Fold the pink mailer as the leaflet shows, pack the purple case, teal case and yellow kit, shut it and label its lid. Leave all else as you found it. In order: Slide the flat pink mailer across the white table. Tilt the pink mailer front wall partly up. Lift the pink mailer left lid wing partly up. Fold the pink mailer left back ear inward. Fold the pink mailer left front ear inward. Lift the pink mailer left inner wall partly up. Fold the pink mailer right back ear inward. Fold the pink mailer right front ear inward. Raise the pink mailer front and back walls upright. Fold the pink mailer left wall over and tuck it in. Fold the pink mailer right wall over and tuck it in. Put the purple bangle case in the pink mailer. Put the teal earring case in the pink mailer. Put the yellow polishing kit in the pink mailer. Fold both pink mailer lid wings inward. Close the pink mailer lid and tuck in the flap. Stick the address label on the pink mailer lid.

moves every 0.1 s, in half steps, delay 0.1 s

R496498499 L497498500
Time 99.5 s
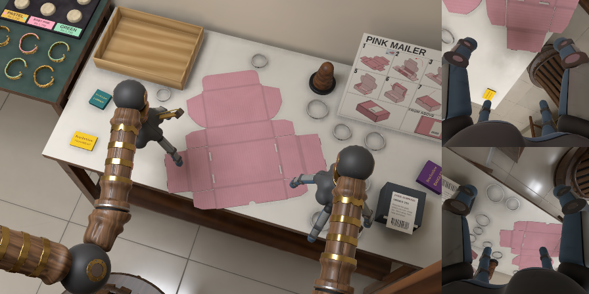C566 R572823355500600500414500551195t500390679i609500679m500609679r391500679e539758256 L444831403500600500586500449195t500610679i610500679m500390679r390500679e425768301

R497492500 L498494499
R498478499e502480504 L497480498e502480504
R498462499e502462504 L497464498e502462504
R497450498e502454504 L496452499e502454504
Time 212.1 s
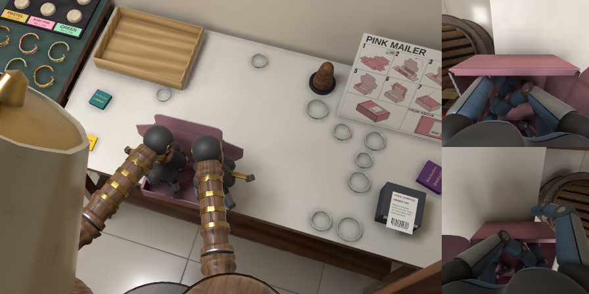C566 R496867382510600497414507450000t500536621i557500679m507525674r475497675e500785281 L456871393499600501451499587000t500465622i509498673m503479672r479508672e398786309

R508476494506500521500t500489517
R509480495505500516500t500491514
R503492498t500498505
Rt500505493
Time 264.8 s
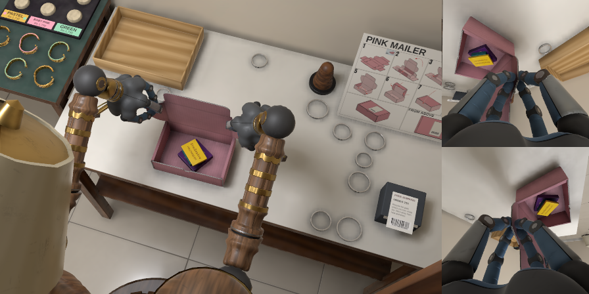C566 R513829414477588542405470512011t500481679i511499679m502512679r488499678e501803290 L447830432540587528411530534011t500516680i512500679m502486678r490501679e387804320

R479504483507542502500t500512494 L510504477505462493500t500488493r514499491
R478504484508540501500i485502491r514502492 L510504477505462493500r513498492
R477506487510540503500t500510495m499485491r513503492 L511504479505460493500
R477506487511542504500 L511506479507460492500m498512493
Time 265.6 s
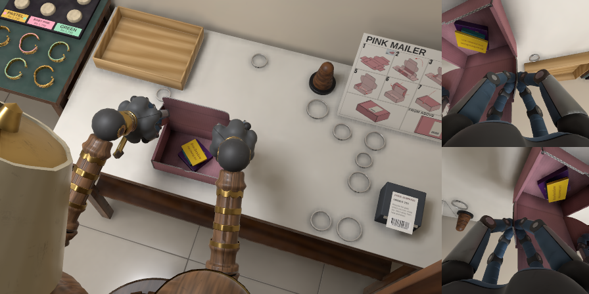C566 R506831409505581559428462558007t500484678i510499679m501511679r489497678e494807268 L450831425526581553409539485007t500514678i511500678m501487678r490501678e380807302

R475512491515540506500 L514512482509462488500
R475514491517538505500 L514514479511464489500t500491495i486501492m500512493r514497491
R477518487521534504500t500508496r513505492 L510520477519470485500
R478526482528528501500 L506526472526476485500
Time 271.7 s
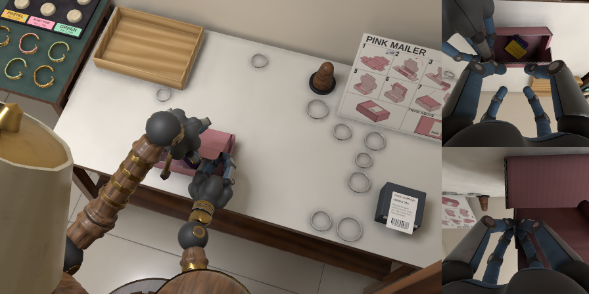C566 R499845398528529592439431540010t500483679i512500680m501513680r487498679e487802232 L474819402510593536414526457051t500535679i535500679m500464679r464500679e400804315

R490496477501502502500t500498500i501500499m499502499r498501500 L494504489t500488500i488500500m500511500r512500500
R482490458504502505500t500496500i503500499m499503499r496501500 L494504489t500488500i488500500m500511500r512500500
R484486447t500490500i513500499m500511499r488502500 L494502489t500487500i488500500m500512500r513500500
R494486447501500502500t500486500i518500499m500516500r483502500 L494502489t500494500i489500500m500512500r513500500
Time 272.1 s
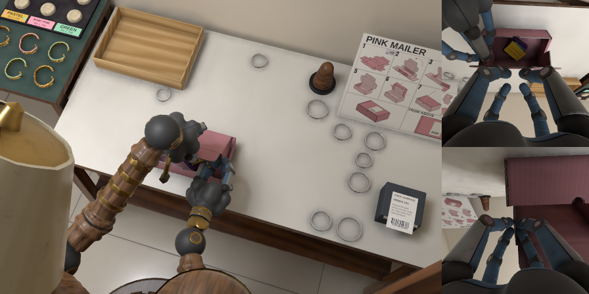C566 R497844390528528592441429540018t500479679i515500679m500516678r483499678e485800224 L473820400510593536414526456025t500520679i521500679m500476679r477500680e398804314

R531486455496500501500t500483500i521500500m500520500r481501500 L495502491t500494500i494500500m500511500r506500500
R568484467492496499500t500483501i520500501m500520501r481500501 L497504490t500496499i495500499m500506499r506500499
R583484473489494499500t500482501i519500501m500520501r481500501 L494522479500498500500t500497499i496501498m500503498r504500498
R581484474488494497500t500482500i519500500m500519500r481500500e566490477 L491544466t500495497i491501496m500507496r510500495
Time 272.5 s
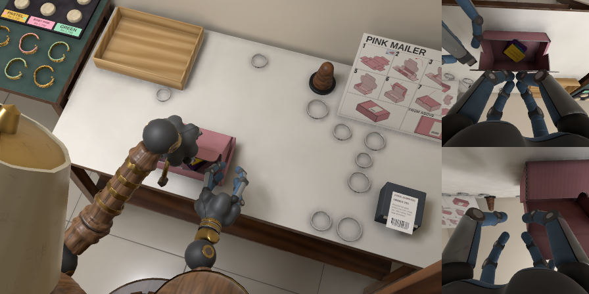C566 R511841381525535590440432543068t500454680i542500679m500542679r458500679e494797216 L472823397510593536415526455008t500513678i513500678m500485678r486500679e395805312

R562478495483496498500t500482499i519500500m500519500r481500500e558498503 L490552465t500496498i492501496
R533472523474498500500t500482499i519500500m500519500r481500500e551514539 L489548470t500498499i495500497m500504498r506500497
R512470544468498502500t500484500i518500500m500518500r482500500e531526569 L490548475i496500498r504500498
R512470557465498504500t500491500r488500500e516534594 L489556476t500502502i503500502m500499502r498500502
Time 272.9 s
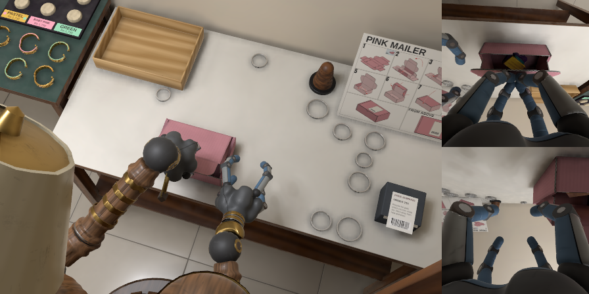C566 R518836385523549584439440552106t500435679i561500679m500561679r439500679e505799222 L470833391510593536415526455005t500512677i511500677m500487677r489500678e388806306

R517466563462496510500t500497500e500538620 L490564475
R510474545475496510500e492526593 L494546482i502500501r498500501
R501488517491498505500 L495516491
Lt500502501
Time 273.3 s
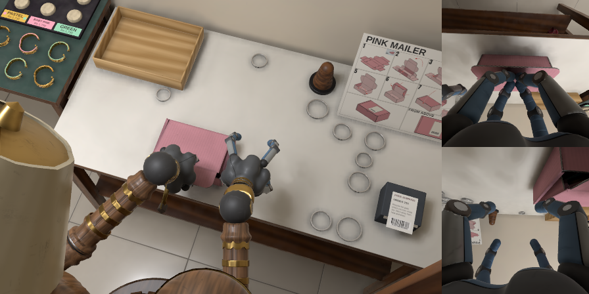C566 R521833395518565574440447560116t500432679i568500679m500567679r433500679e504804239 L469842388510593536415526455007t500512679i514500679m500486679r486500679e382807302

hold
hold
hold
R511488530490496510500 L496526495
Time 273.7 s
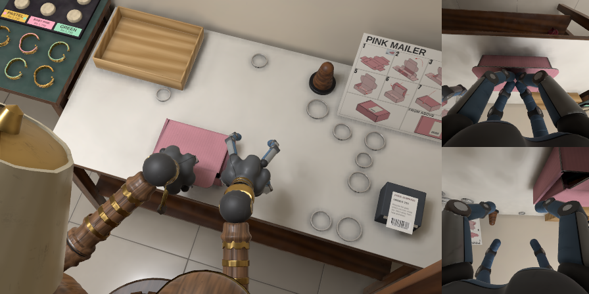C566 R521832394518564574440447560116t500432679i568500679m500568679r433500679e504804239 L469842387510593536415526455007t500513679i514500679m500486679r486500679e382807302

R520476558482492519500 L494552489
R521474572481488525500 L495548491t500502501
R524478573487484528500
R513484571493478533500
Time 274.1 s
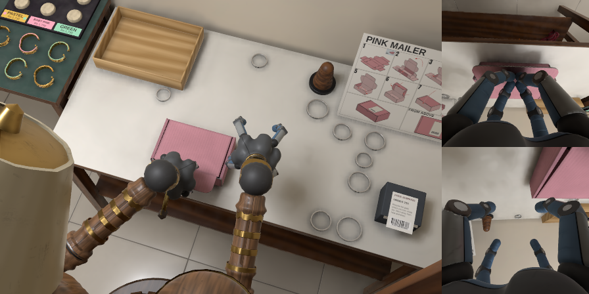C566 R525829408499574567445444562116t500432679i568500679m500568679r433500679e498807265 L469850386510593536415526455007t500513679i514500679m500486679r486500679e380807300

R486496570501468537500
R458508566508460537500 Lt500502500
R437516559513456533500
R424520552515450529500e491478589
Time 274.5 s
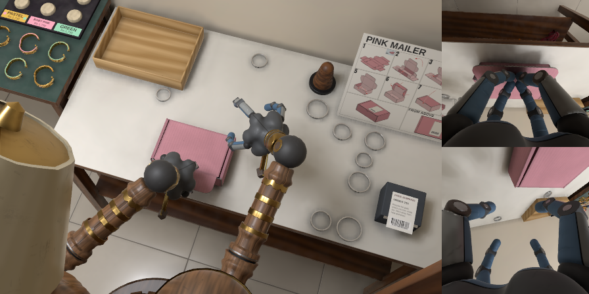C566 R516830423461566564447427543116t500432679i568500679m500568679r433500679e496804288 L469850386510593536415526455009t500515679i514500679m500486679r486500679e380807300

R417524547514444527500
R418522541511444527500
R429518533507448522500
R433516525505448516500 Lt500500501
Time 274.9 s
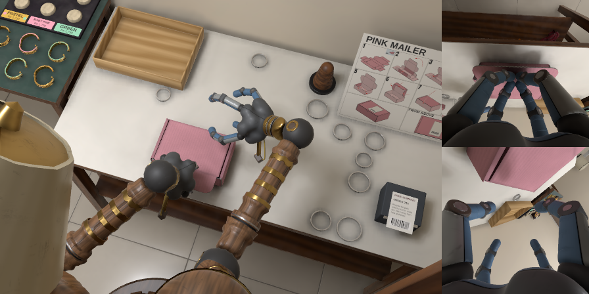C566 R496834433423548542452413511116t500432679i568500679m500568679r433500679e497796311 L469850386510593536415526455009t500515679i514500679m500486679r486500679e380807300

R438520508512450509500
R443530489521456504500
R449540477526470500500
R455542475529488495500 Lt500499500
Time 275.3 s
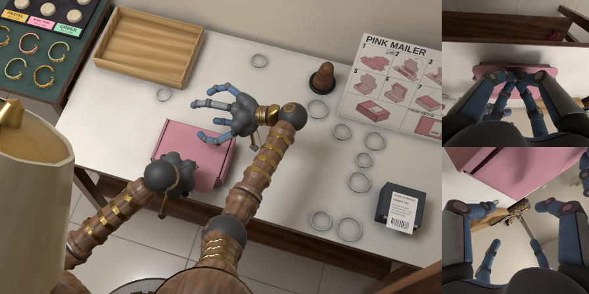C566 R484841431412540525455412483116t500432679i568500679m500568679r433500679e500790322 L469850386510593536415526455008t500514679i514500679m500486679r486500679e379807300

R468536472531498494500 L498510494510502497500
R483524468532502493500 L497524490523500494500
R493510475523502494500 L496530488531500491500t500501500
L497530490533500490500
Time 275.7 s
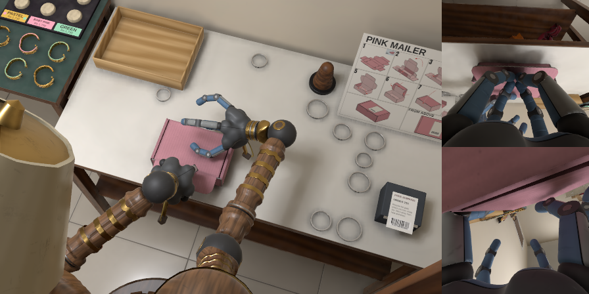C566 R481846425414538533451419467116t500432679i568500679m500568679r433500679e497796311 L468854385514585551416537461006t500512678i513499679m500486679r486499679e372806295

L498532494533500490500i500501500
L499536498533500490500t500503501
L496536488527502492500
L490532467516502495500t500504502
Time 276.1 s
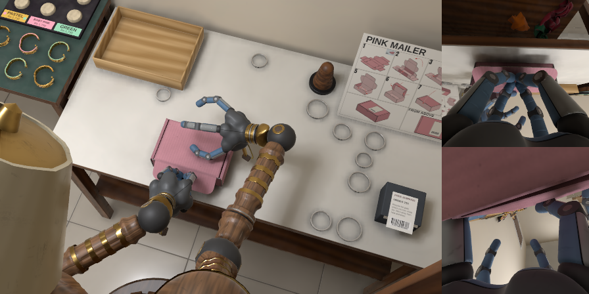C566 R481846426414538533451419467116t500432679i568500679m500568679r433500679e497796311 L468860384519572567418550470007t500513678i512500678m499486679r486500679e363805290

R499496506490500503500 L487528454504500499500i502501502
R501494514472500504500 L486520450496500501500
R503494520461500505500 L490512465494500502500t500500501i502501501
R503494523459500506500 L496506485496500501500t500498500
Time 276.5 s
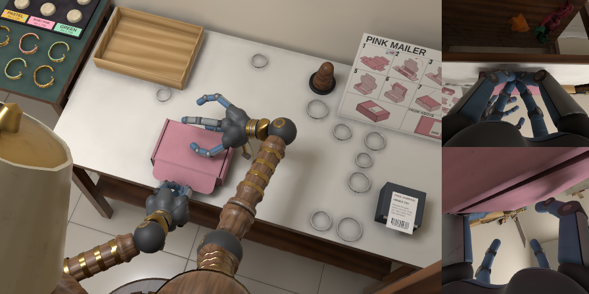C566 R481845428412541526454413482116t500432679i568500679m500568679r433500679e499792319 L466864375518572566418549469009t500516680i514500680m500487679r486500679e358804287

R502494516472500504500 Lt500498499i499500499
hold
R499498496499500498500
hold
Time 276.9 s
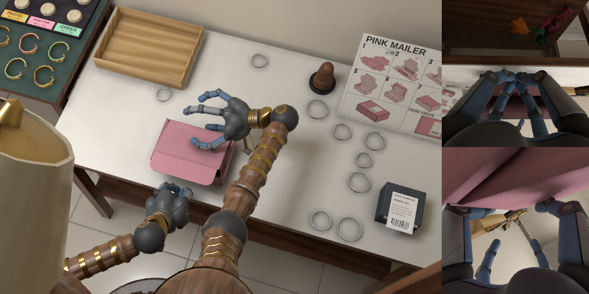C566 R482845430412542521456411493116t500432679i568500679m500568679r433500679e500788324 L466864375518573566418548469007t500514679i514501679m500487679r486500679e358804287

R498498497500500500500
hold
hold
L500500500
